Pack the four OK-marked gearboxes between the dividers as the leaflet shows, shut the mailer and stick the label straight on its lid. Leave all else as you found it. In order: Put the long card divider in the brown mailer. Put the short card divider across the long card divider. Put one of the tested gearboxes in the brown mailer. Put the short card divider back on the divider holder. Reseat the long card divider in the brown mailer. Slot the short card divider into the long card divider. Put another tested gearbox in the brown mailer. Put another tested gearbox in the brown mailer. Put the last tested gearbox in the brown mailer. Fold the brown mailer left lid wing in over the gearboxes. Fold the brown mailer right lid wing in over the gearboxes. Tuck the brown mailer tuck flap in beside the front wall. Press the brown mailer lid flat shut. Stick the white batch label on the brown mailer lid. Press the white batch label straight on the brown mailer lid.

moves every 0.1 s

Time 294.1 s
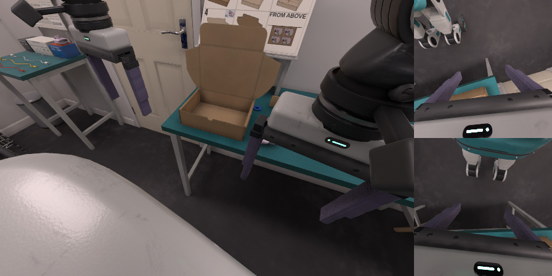C546 R535566279500600500416500554128e602510246 L448559339500600500416500554128e387504295 E533547

hold
R500498500 L500498500
R500493500e500493500 L500493500e500493500
R500486500e500485500 L500486500e500485500
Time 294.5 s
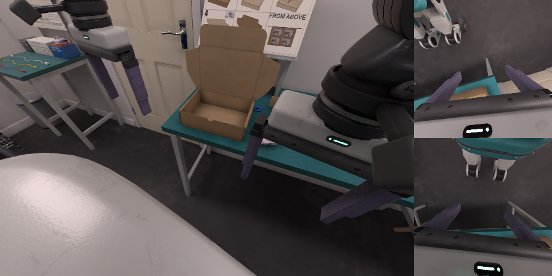C546 R535566279500600500416500554128e602511246 L448559338500600500416500554128e388504295 E533547

R500480500e500480500 L500480500e500480500
R500475500e500478500 L500475500e501477499
R500475500e499477500 L500475500e501477499
R500478500e500479500 L500478500e500479500
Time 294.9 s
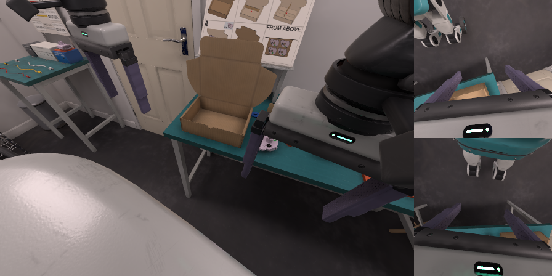C546 R535565279500600500416500554128e602510246 L448557339500600500416500554128e388504295 E533547

R500479500e500479500 L500479500e500479500
R500480500e500479500 L500480500e500479500
R500479500e500479500 L500479500e500479500
R500480500e500480500 L500480500e500480500
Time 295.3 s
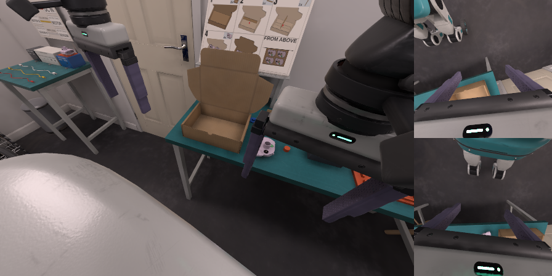C546 R535565279500600500416500554128e602510246 L448557339500600500416500554128e388504295 E533547

R500481500e500481500 L500481500e500481500
R500482500e500481500 L500482500e500482500
R500482500e500481500 L500482500e500482500
R500483500e500482500 L500484500e499483501
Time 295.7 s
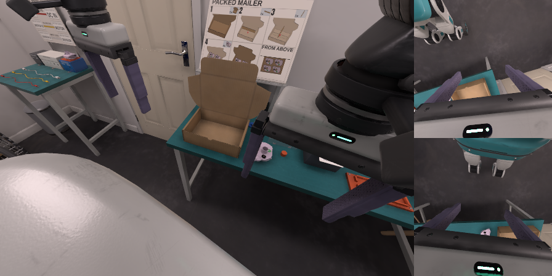C546 R535565279500600500416500554128e602510246 L448557339500600500416500554128e388504295 E533547

R500488500e501485501 L500488500e498485501
hold
hold
hold
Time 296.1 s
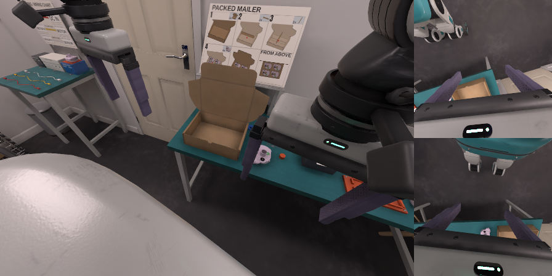C546 R535567279500600500416500554128e602510246 L448559339500600500416500554128e387504295 E533547

hold
hold
E498500
E481496
E452489
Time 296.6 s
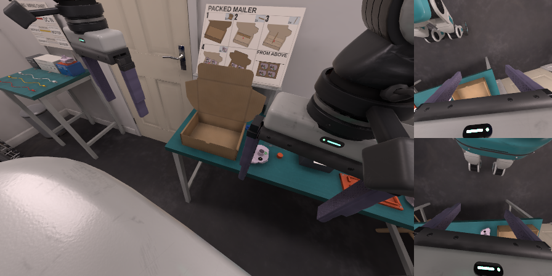C546 R533567281500600500414500551128e601510250 L443559336500600500414500551128e385504290 E531546

E420482
E399478
E397478
E417482
